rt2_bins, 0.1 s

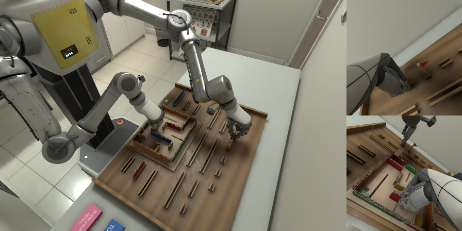R 526 -42 63, -12 4 -99, 99 0 -11, 0, tips 17 42 134, 18 59 135, 7 49 67, -11 46 61. L 847 83 46, 0 0 -100, -100 -1 0, 0, tips 17 -40 134, 18 -58 135, 6 -47 79, -11 -44 70. Base. Camera 865 -427 698, -35 55 -76, 86 50 -3

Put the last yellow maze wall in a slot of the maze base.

0 128 128 127 126 123 128 254 128 128 128 128 128 128 128 128 128 128 128 128 128 128 128 128 128 128 255 128 127 128 128 128 128 128 128 128 128 128 128 128 128 128
